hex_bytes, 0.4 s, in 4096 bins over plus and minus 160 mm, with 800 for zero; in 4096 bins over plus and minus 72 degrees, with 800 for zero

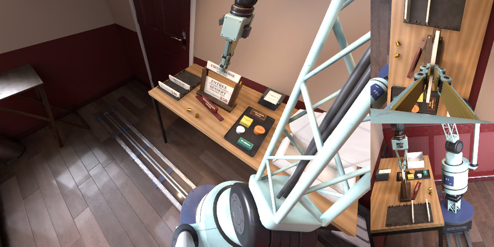R 220 382 672, -3 100 3, 66 0 75, 9. Base. Camera 1475, 0 81 59, 100 0 0

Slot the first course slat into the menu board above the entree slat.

7E27F786B80A80A800FFF800800800
